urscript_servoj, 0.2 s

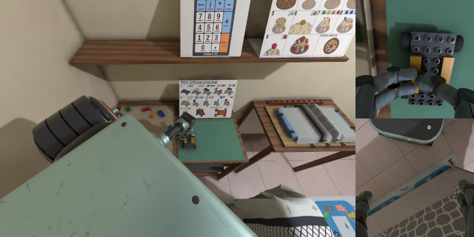R joints -29 11 64 16 -36 -23, 103 -331 697, 0 0 -100, 97 26 0, 126, tips 0 -75 146, 12 74 147, -12 74 147. L joints 6 7 72 7 -77 133, 432 290 848, 0 0 -100, 71 -70 0, 0, tips 0 9 130, 12 -5 131, -12 -6 131. Torso joints 945. Base. Head 44 56. Camera 103 49 1695, 40 39 -83, 69 -72 0
servoj([-0.5029, 0.1907, 1.1137, 0.2820, -0.6205, -0.3979]) # right
rq_move(0) # right
set_thumb([0.000, -0.075, 0.146]) # right
set_index([0.012, 0.074, 0.147]) # right
set_middle([-0.012, 0.074, 0.147]) # right
servoj([0.0968, 0.1159, 1.2509, 0.1165, -1.3502, 2.3242]) # left
rq_move(255) # left
set_thumb([0.000, 0.009, 0.130]) # left
set_index([0.012, -0.005, 0.131]) # left
set_middle([-0.012, -0.006, 0.131]) # left
set_torso([0.945])
set_base([0.000, 0.000, 0.0000])
set_head([0.7657, 0.9750])

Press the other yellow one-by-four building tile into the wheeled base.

set_thumb([0.000, 0.008, 0.129]) # left
set_index([0.012, -0.003, 0.130]) # left
set_middle([-0.012, -0.004, 0.130]) # left
set_base([0.000, 0.000, -0.0005])
set_head([0.7635, 0.9751])
